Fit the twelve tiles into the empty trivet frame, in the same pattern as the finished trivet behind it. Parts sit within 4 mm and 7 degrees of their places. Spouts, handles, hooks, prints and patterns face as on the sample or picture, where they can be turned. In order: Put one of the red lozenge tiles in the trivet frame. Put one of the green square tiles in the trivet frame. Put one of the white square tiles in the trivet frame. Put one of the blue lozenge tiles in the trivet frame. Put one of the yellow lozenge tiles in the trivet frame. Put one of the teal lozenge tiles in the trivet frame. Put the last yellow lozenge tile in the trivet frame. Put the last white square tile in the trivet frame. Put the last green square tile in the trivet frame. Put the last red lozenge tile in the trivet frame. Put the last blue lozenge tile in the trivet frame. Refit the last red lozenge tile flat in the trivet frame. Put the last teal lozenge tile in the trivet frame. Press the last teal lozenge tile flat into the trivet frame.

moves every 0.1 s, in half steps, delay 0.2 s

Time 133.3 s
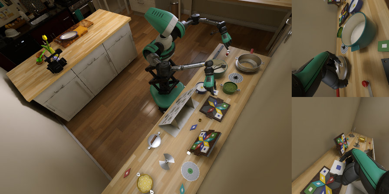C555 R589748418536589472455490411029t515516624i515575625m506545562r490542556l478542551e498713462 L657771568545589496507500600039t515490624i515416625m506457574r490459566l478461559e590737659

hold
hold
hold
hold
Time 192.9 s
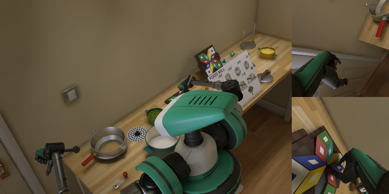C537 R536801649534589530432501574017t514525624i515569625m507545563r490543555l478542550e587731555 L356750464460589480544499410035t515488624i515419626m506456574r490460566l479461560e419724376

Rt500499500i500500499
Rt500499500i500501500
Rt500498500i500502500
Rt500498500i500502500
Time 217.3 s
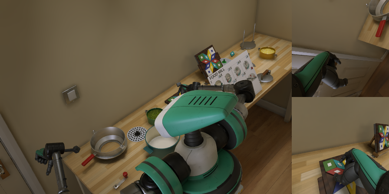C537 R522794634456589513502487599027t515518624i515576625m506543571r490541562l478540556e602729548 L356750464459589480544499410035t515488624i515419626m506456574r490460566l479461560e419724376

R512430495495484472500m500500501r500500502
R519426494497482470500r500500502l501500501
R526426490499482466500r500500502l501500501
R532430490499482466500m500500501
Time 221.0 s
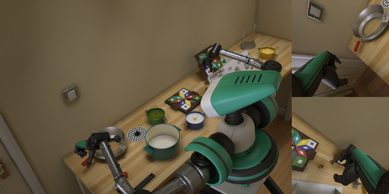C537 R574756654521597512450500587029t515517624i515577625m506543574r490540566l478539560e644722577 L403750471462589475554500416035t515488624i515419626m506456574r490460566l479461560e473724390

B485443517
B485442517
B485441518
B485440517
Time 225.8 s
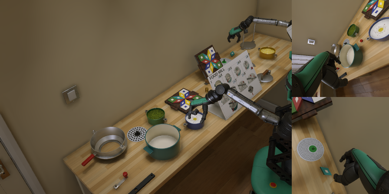C537 R645778776507597523403501526029t515517624i515577625m506543574r490540566l478539560e730725707 L536750526472589464579500438035t515488624i515419626m506456574r490460566l479461560e631724474

R509574519503466500500
R505566512501472501500
R503552506501478501500
R501538501500484500500
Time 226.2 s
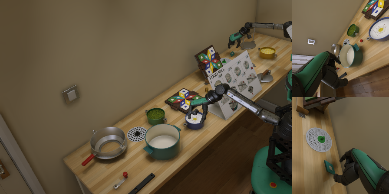C537 R647794782501597524400501502029t515517624i515577625m506543574r490540566l478539560e722728709 L536750526472589464579499438035t515488624i515419626m506456574r490460566l479461560e631724474

R500520500500490500500
hold
hold
R501498499
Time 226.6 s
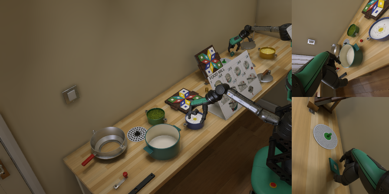C537 R647801782499597524400501492029t515517624i515577625m506543574r490540566l478539560e716733708 L536750526472589464579499438035t515488624i515419626m506456574r490460566l479461560e631724474

R500500500
R497508500500502500500
R493516501
R496522501
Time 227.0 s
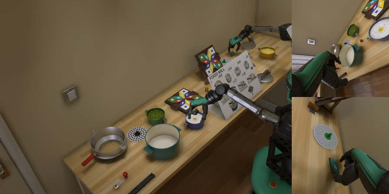C537 R647801782499597524400501492029t515517624i515577625m506543574r490540566l478539560e716733708 L536750526472589464579499438035t515488624i515419626m506456574r490460566l479461560e631724474

R499522501t500502500i500498500
R500516500t500503500i500497500m500500499
R500512500t501508500i501493500m500500498r500500498l500500498
Rt500501500i500499500m500501500r500500501l501500500
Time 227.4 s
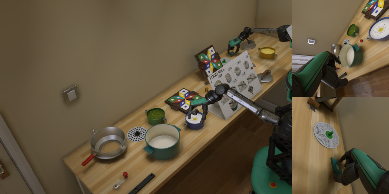C537 R646805782499597524400501492027t515517624i515576625m506543574r490540566l478539560e714735708 L536750526472589464579499438035t515488624i515419626m506456574r490460566l479461560e631724474

Rt500505500i500495500m500500499r500500499l501500499
Rt499497500i499502500m500500501r500500501l500500501
Rt500503500i500496500
Rt500503500i500496500
hold
Rt499500500i500499500
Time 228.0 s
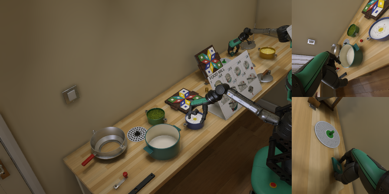C537 R646807782499597524400501492021t515521624i515572625m506543574r490540566l478539559e713735708 L536750526472589464579499438035t515488624i515419626m506456574r490460566l479461560e631724474

Rt500505499i501494499m500500499r500500499l501500499
Rt500511498i501489497m500500497r500500497l501500497
Rt501514497i501487496
Ri501488497m500500497r500500497l501500497
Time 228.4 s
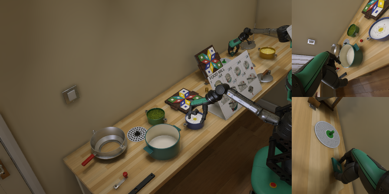C537 R646807782499597524400501492018t515523624i516569625m506543573r490540565l479539559e713735708 L536750526472589464579499438035t515488624i515419626m506456574r490460566l479461560e631724474

R500496500t502514497i502487497m500500497r500500497l501500498
R500488500m500500497r500500497l500500498e503486500
R500478500m500500497r500500497l500500498
R500470500
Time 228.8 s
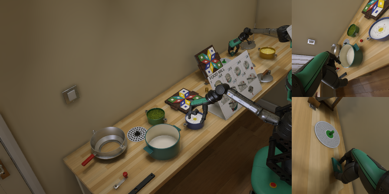C537 R646806782499597524400501492017t515524624i515568625m507543569r490540561l479539555e713735708 L536750526472589464579499438035t515488624i515419626m506456574r490460566l479461560e631724474

R500464497500504500500t501514497m500500497r500501497l500501498
R500456497500508503500
R501444499498514504500m500500497l500501498
R500430497500518506500m500501498r499501499
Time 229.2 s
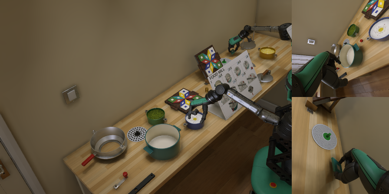C537 R646800782499597524400500494017t516524624i516568625m507543566r490540558l479540553e715732709 L536750526472589464579499438035t515488624i515419626m506456574r490460566l479461560e631724474

R496414493501524507500
R493402490501526507500
R491398487500528508500m500501499r500501499l500501499
R489400483500528508500
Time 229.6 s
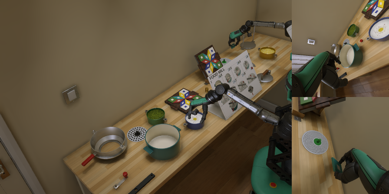C537 R646785781498597525400496508017t516524624i516568625m507544563r490541557l478541552e724727708 L536750526472589464579499438035t515488624i515419626m506456574r490460566l479461560e631724474

R488408481501526507500
R487420480503522506500
R487438480501518504500
R488454481500514503500
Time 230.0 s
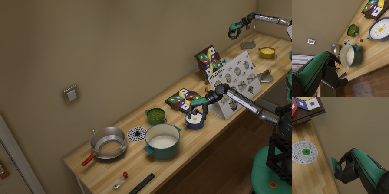C537 R643765778498597526404491526018t516524624i516568625m507545563r490542556l478542551e732724707 L536750526472589464579499438035t515488624i515419626m506456574r490460566l479461560e631724474

R492474486500508503500
R496488493
hold
hold
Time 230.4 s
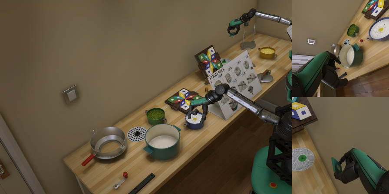C537 R641757775498596527407488534018t516524624i516568625m507545563r490542556l478542551e733723707 L536750526472589464579499438035t515488624i515419626m506456574r490460566l479461560e631724474

hold
B500501500
B501504499
B503510497
B505516495
B506521494
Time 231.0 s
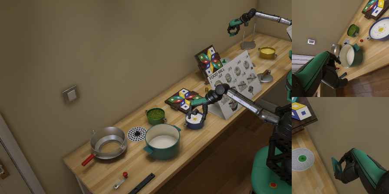C537 R641757775498596527407488534018t516524624i516568625m507545563r490542556l478542551e733723706 L536750525472589464579499438035t515488624i515419626m506456574r490460566l479461560e630724473

B508526493
B509532492
B511537490
B512541488
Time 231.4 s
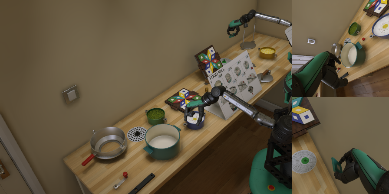C537 R639757769498596527407488536018t516524624i516568625m507545563r490542556l478542551e730723699 L530750522472589464578499437035t515488624i515419626m506456574r490460566l479461560e623724468

B514545487
B515550486
B516554485
B517558484
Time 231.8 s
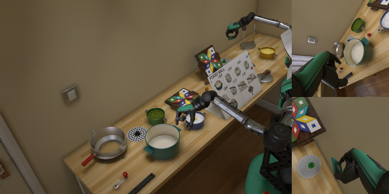C537 R634757758499596527409488539018t516524624i516568625m507545563r490542556l478542551e723723685 L517750514471589465575499434035t515488624i515419626m506456574r490460566l479461560e609724458

B518561483
B519564482
B520567481
B521570480
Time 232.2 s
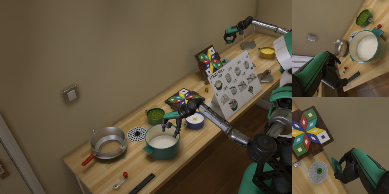C537 R627757742500596527410488543018t516524624i516568625m507545563r490542556l478542551e712723666 L499750504469589467572499431035t515488624i515419626m506456574r490460566l479461560e588724443

B522572480
B523573480
B523574479
B523575479
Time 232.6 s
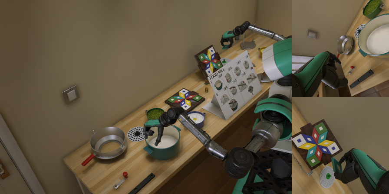C537 R617757724502596527413488548018t516524624i516568625m507545563r490542556l478542551e698723643 L476750493467589469568499427035t515488624i515419626m506456574r490460566l479461560e561724428

B523576479
B523576479
B523575478
B523574479
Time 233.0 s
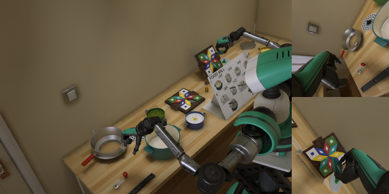C537 R604757704503596527416488553018t516524624i516568625m507545563r490542556l478542551e680723619 L450750483465589471564499423035t515488624i515419626m506456574r490460566l479461560e532724412

B522573480
B521572480
B521570480
B521567481
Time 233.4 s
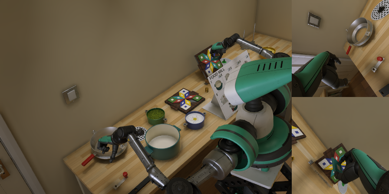C537 R591757686505596527419488558018t516524624i516568625m507545563r490542556l478542551e662723596 L423750474464589473559499419035t515488624i515419626m506456574r490460566l479461560e501724399

B520564482
B518561483
B517559483
B516555485
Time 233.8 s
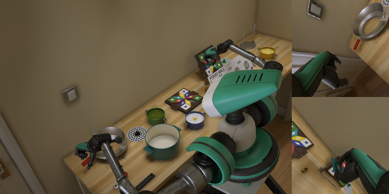C537 R578757670506596526423488562018t516524624i516568625m507545563r490542556l478542551e644723576 L399750467462589475555499416035t515488624i515419626m506456574r490460566l479461560e473724388

B515551486
B514546487
B513542488
B511537490
